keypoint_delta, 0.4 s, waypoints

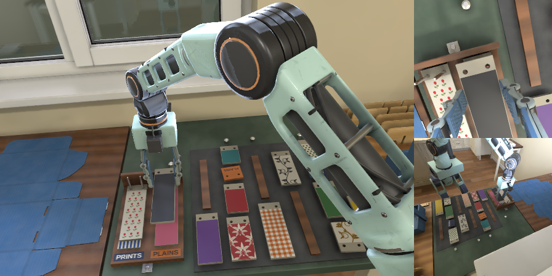R -144 606 611, -1 100 0, 100 1 7, 55. Camera 703, -3 62 78, 100 5 0

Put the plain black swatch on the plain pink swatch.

R500508501509499501492499500
